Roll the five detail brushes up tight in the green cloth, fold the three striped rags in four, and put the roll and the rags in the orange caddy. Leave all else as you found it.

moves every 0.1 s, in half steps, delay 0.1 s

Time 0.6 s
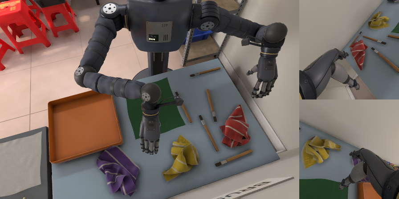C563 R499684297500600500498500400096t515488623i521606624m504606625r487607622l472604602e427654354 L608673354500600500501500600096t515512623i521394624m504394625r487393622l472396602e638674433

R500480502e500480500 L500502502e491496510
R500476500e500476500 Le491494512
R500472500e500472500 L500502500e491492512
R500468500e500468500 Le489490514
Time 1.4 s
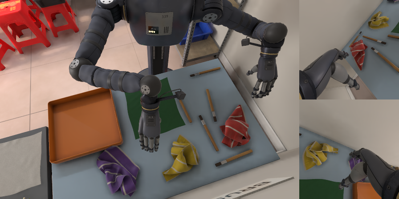C563 R499672297500600500498500400096t515488623i521606624m504606625r487607622l472604602e427641354 L608673354500600500501500600096t515512623i521394624m504394625r487393622l472396602e633671438

R500458500e500458500 Le483480521
R500456500e500458500 Le483480521
R498454500e500458500 Le483478519
R500454500e500456500 Le483478519
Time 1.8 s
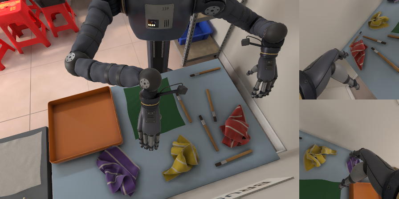C563 R499663297500600500498500400096t515488623i521606624m504606625r487607622l472604602e427632354 L608673354500600500502500600096t515512623i521394624m504394625r487393622l472396602e630666443

R500456500e500456500 Le483476519
R500456500e500458500 Le483476519
R500456500e500458500 Le483474519
R500458500e500458500 Le484472517
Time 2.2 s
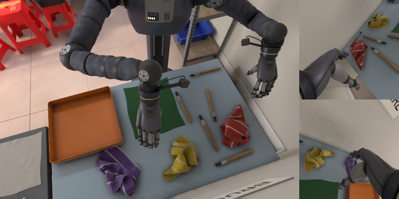C563 R499653297500600500498500400096t515488623i521606624m504606625r487607622l472604602e427623354 L608673354500600500501500600096t515512623i521394624m504394625r487393622l472396602e626661447

R500462500e498460500 Le484472517
R498464500e498462501 Le484472517
R498466501e498464501 L500498500e484474515
R500468502e500468500 Le487476511
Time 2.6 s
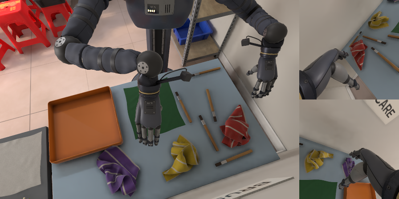C563 R499644297500600500498500400096t515488623i521606624m504606625r487607622l472604602e427614354 L608673354500600500502500600096t515512623i521394624m504394625r487393622l472396602e623655451

R500474500e500472500 Le490480510
R500476500e500476500 Le492482508
R500478500e500480500 Le492486506
R500482500e500484500
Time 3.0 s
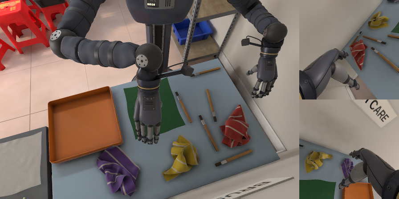C563 R499638297500600500498500400096t515488623i521606624m504606625r487607622l472604602e427608354 L608673354500600500502500600096t515512623i521394624m504394625r487393622l472396602e620650453

R500488500e500488500
R500492500 L500498500
hold
hold
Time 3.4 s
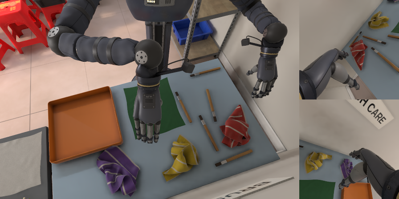C563 R499635297500600500498500400096t515488623i521606624m504606625r487607622l472604602e427605354 L608673354500600500501500600096t515512623i521394624m504394625r487393622l472396602e619648453

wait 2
Li501500500r500508501l500501501
Li502500500m501500500r500538496l502520507
Lm502500500r502563471l505552499
Li502500500r502555450l507563471
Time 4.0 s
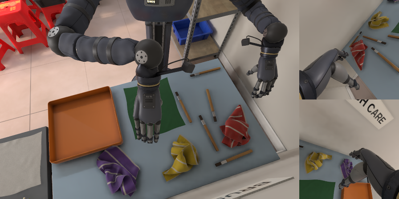C563 R499635297500600500498500400096t515488623i521606624m504606625r487607622l472604602e427605354 L608673354500600500502500600096t515512623i522395624m504394625r487406623l472400605e619649453

Lr502528451l505543452
Lr501505472l502514460
Ll501500484
Lr500499497l501500498
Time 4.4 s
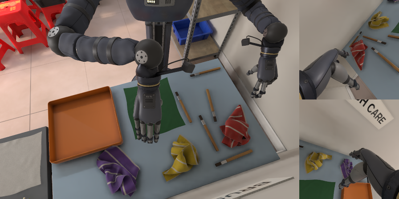C563 R499635297500600500498500400096t515488623i521606624m504606625r487607622l472604602e427605354 L608673354500600500501500600096t515512623i524395624m506394625r489460570l478462565e619649453

L496500501500502500500t500492501i500511501m500508500r500500498l500500497
L488504499500506500500t500488501i500515501m500512500
L478508497500510500500t500488501i500513500m500512500
L466512496500516500500t500488500i500511500m500512500
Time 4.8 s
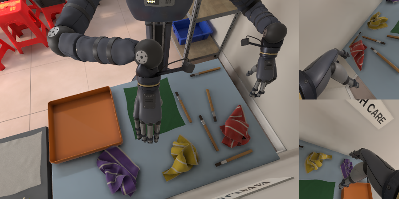C563 R499635297500600500498500400096t515488623i521606624m504606625r487607622l472604602e427605354 L606673354500600500504500600088t515505624i524405626m506401625r490460566l478461560e619648453

L452518495500524500500t500487500i500512500m500512500l501500500
L438522492500530500500t500487500i500513500m500512500
L430526492500534500500t500488500i500512500m500512500
L426528491500536500500t500489500i500511500m500512500
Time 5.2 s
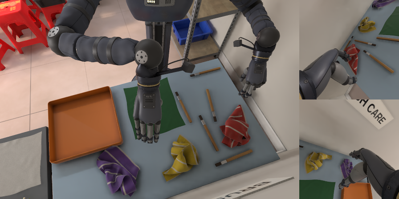C563 R499635297500600500498500400096t515488623i521606624m504606625r487607622l472604602e427605354 L596677353500600500520500598058t515490624i524420625m506416625r490460566l479461560e620648451

L426528491500536502500t500490500i500505500m500511500
L426528491500536502500t500493500i500504500m500505500
L426528491500536500500t500498500m501504500
L424526491500536500500t500499500i500502500
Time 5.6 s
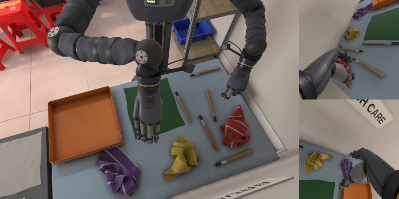C563 R499635297500600500498500400096t515488623i521606624m504606625r487607622l472604602e427605354 L580683351500600500546500589034t515478624i524429625m506429625r490460566l479461560e621649444

L424526491500536502500t501489498i499507499m500507498r500500498l500500498
L424528491500538502500t500496499i500502499m500502499r501500500l500500499e479524456
L426528493500538502500t500501500i500499500m500499500r500500501l500500501e473528455
L426528491500536502500t499505501r500500501l500500501
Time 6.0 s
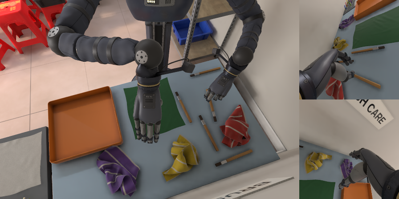C563 R499635297500600500498500400096t515488623i521606624m504606625r487607622l472604602e427605354 L564689349500600501569499573022t516471623i523434625m506433624r490460565l479461559e619653434

L426528491500536500500i500497501
L426528491500536500500
L434528493500532502500
L444528493498526501500
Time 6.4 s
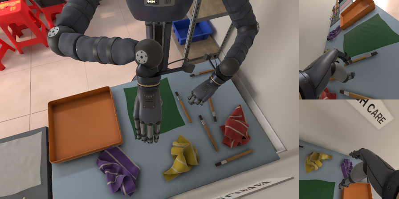C563 R499635297500600500498500400096t515488623i521606624m504606625r487607622l472604602e427605354 L548696347501600501586499551031t515476624i524430626m507430625r490460566l478461560e612659422

L456528496500520500500
L470526497500514500500
L484520498500508502500
L494516499500504502500
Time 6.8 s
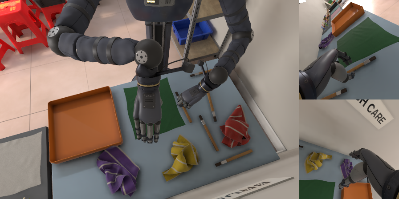C563 R499635297500600500498500400096t515488623i521606624m504606625r487607622l472604602e427605354 L538702346501600500593499536031t515476624i524430626m507430625r490460566l478461560e606662416

L498512500
L500506500
hold
hold
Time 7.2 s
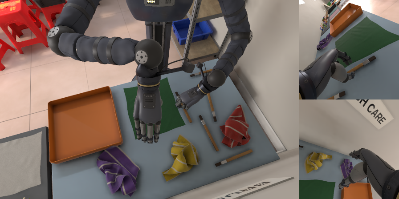C563 R499635297500600500498500400096t515488623i521606624m504606625r487607622l472604602e427605354 L537704346500600500594500534031t515476624i524430626m507430625r490460566l478461560e605662416

L500502500
L500506500
L498508501
L498510501
L498512500
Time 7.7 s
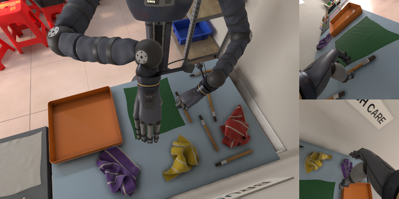C563 R499635297500600500498500400096t515488623i521606624m504606625r487607622l472604602e427605354 L537706346500600500594500534031t515476624i524430626m507430625r490460566l478461560e605663416

L500512500
L500510500
L500510500500500498500
L498512500
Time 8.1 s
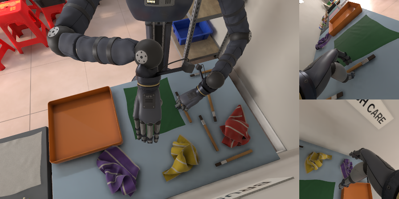C563 R499635297500600500498500400096t515488623i521606624m504606625r487607622l472604602e427605354 L537708346500600500594500534031t515476624i524430626m507430625r490460566l478461560e605663416

L498510500
L500508500
L502508500
L500508500
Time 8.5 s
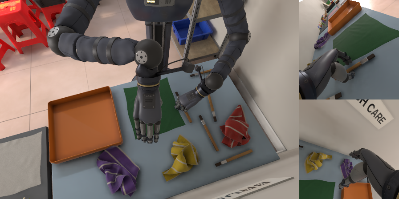C563 R499635297500600500498500400096t515488623i521606624m504606625r487607622l472604602e427605354 L536710346501600500594499534031t515476624i524430626m507430625r490460566l478461560e604664416

L500508500
L500508500
L500508502
L500508502
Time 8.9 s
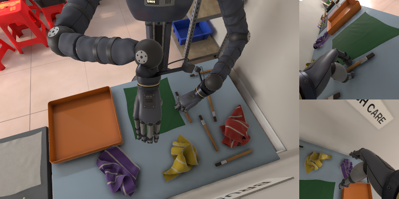C563 R499635297500600500498500400096t515488623i521606624m504606625r487607622l472604602e427605354 L536712345500600500594500534031t515476624i524430626m507430625r490460566l478461560e604664417

L500500500500500500500
hold
Lt501500500
hold
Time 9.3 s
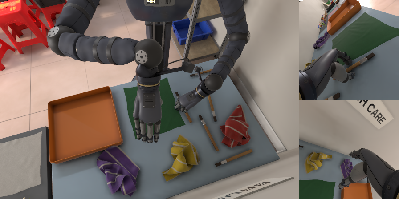C563 R499635297500600500498500400096t515488623i521606624m504606625r487607622l472604602e427605354 L536712345500600500594500535031t515476624i524431626m507430625r490460566l478461560e604664417

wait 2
Lt500498500i500502500m500501500
L501500502t500495500i500506500m500504500
hold
Lt500496500i500506500m500505500
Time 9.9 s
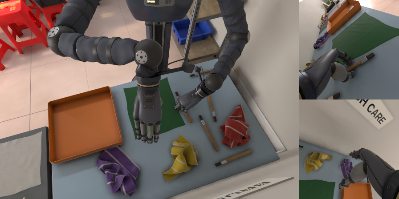C563 R499635297500600500498500400096t515488623i521606624m504606625r487607622l472604602e427605354 L536712346500600500594500534025t515474624i524434626m507433625r490460566l478461560e604664417

Lt500496500i500506500m500505500
Lt500496500i500506500
Lt499496500i500506499m500505500
Lt499496500i500507499m500505500
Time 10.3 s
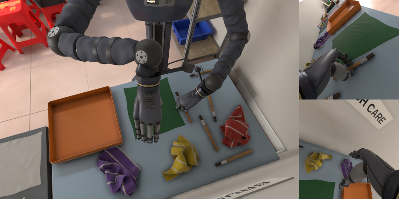C563 R499635297500600500498500400096t515488623i521606624m504606625r487607622l472604602e427605354 L536712346500600500594500535014t516469624i524440626m507438625r490460566l478461560e604664417

Lt500496500i500506500m500505500
Lt500501500i499500500m500505500
Lt500496499i499501499m500501499
Lt501490497i499503498m499502498r500500498l501500498
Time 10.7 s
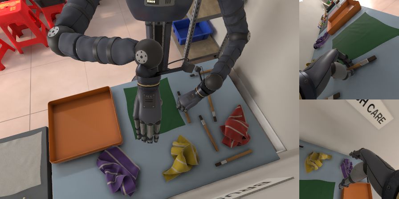C563 R499635297500600500498500400096t515488623i521606624m504606625r487607622l472604602e427605354 L536712346500600500594500535011t515469625i524444626m507443626r490460566l478461560e604664417

Lt501485496i499506498m499503498r500500497
Lt501486496m499505498l501499497
Li499507498m500506498r500500497
L498500500500502500500r500500497l501500497
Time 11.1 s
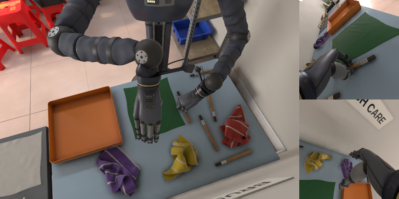C563 R499635297500600500498500400096t515488623i521606624m504606625r487607622l472604602e427605354 L537712346500600500594500535009t515466624i523443626m506442625r490460563l479461557e604664417

Lr500500497l500500498
L500500500r500500497l500500498
Lr500500497l500500498
hold
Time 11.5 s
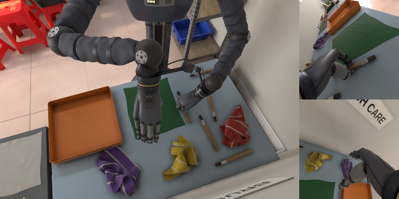C563 R499635297500600500498500400096t515488623i521606624m504606625r487607622l472604602e427605354 L536712346500600500594500534008t515466624i524444626m506442625r490460560l479460554e604664417

Lr500499498l500499498
hold
hold
Lr499499499l500499499
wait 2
L500496500r500499499
L500492500
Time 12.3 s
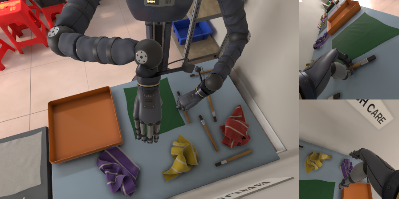C563 R499635297500600500498500400096t515488623i521606624m504606625r487607622l472604602e427605354 L536712346500600500594500534008t515466624i524444626m506442625r490459557l478459552e604664417

L500484500
L500478500
L496474501500496500500
L491474502500492500500
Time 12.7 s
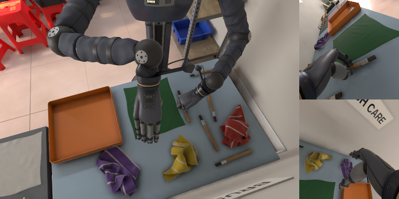C563 R499635297500600500498500400096t515488623i521606624m504606625r487607622l472604602e427605354 L537709346500600500594500534008t515466624i524444626m506442625r490458556l478459551e605663416

L487478503500486500500
L483482504500480500500
L476490507500474500500
L469496509500468500500
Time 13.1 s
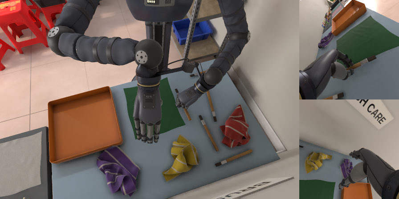C563 R499635297500600500498500400096t515488623i521606624m504606625r487607622l472604602e427605354 L534704346500600500590500543008t515466624i524444626m506442625r490458556l478459551e603664417

L465498510500464500500
L465498510500464500500
L467500511500464500500
L467500511500464500500
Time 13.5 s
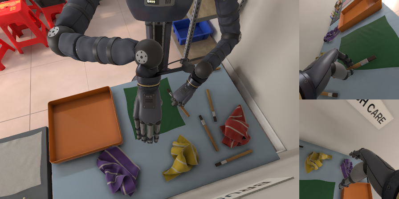C563 R499635297500600500498500400096t515488623i521606624m504606625r487607622l472604602e427605354 L527703348500600500576500565008t515466624i524444626m506442625r490458556l478459551e595669423

L467500509498464500500
L467500509498464500500
L465500510500462500500
L465500510500462498500e437514524
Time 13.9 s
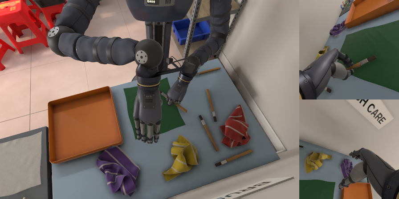C563 R499635297500600500498500400096t515488623i521606624m504606625r487607622l472604602e427605354 L520704350500600500556500583008t515466624i524444626m506442625r490458556l478459551e583674430

L467500511500464498500e452508513
L469500509500464500500e462506506
L467500509500464500500e463504502
L467500509500464500500e462504497
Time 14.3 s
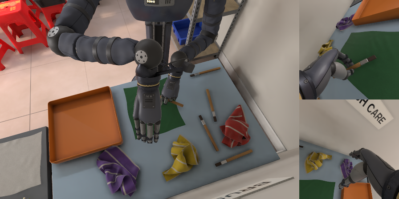C563 R499635297500600500498500400096t515488623i521606624m504606625r487607622l472604602e427605354 L512703353500600500530500595008t515466624i524444626m506442625r490458556l478459551e571676434

L465500510500464500500e461502493
L465500510500464498500e461502491
L467500509500464498500e460502487
L467500509500462500500e460500485
